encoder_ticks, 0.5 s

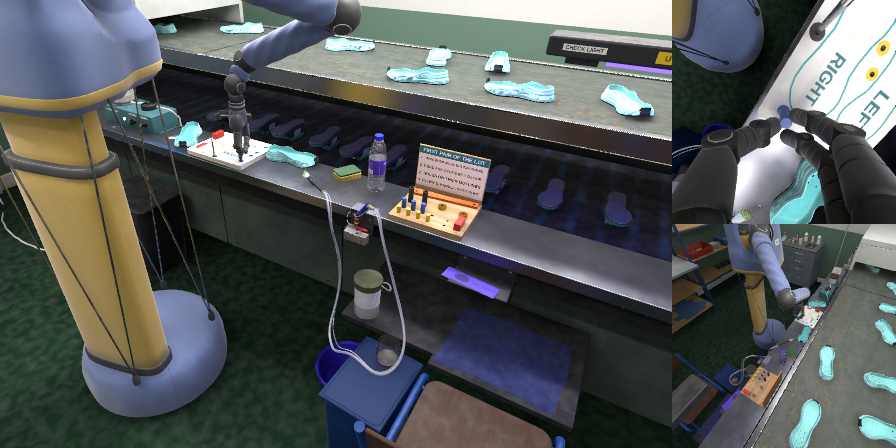R joints 65 52 -111 124 -57 -37 137, 455 -240 822, 7 5 -100, 96 26 8, 2, tips 0 -14 176, 15 16 178, -15 5 176. Torso joints 914. Base. Camera -1011 -1080 1562, 80 24 -55, 30 -96 1
2787,2641,784,3458,1402,1624,3611,2,0,-14,176,15,16,178,-15,5,176,914,0,0,2048

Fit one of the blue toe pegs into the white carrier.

2781,2640,784,3451,1409,1622,3602,0,0,-9,174,15,7,175,-15,5,176,914,0,0,2048
